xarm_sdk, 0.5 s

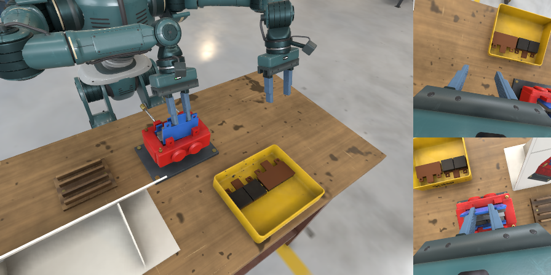R 495 1 1023, 46 -6 -89, 0 -100 7, 28. L 566 283 1043, 37 1 -93, 0 -100 -1, 60. Base. Camera 911 -232 1480, -53 41 -74, 55 83 7
right.set_servo_cartesian([494.6, 1.1, 1022.8, 175.3, -27.0, 2.2])
right.set_gripper_position(213)
left.set_servo_cartesian([565.5, 283.5, 1043.4, -179.6, -21.8, -0.2])
left.set_gripper_position(462)
base.move(0.0, 0.0, 0.0)

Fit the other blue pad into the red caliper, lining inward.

right.set_servo_cartesian([497.5, 1.3, 1017.4, 175.8, -25.0, 2.0])
right.set_gripper_position(0)
left.set_servo_cartesian([565.3, 283.4, 1043.6, -179.6, -21.8, -0.2])
base.move(-0.1, 0.0, 0.0)
